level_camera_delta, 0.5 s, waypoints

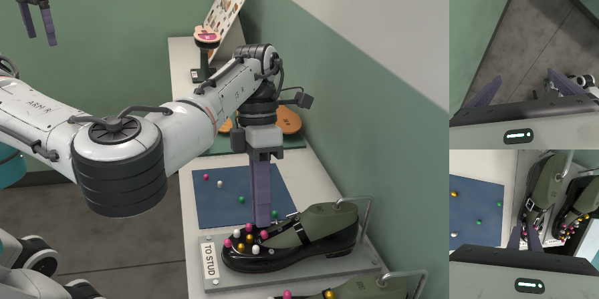R 63 456 488, 6 94 -33, 15 -33 -93, 16. L -620 383 1285, 0 100 0, 76 0 -64, 128. Camera 522, 0 55 84, 100 0 0

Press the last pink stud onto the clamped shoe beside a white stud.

R497487509500501501505 L500500500
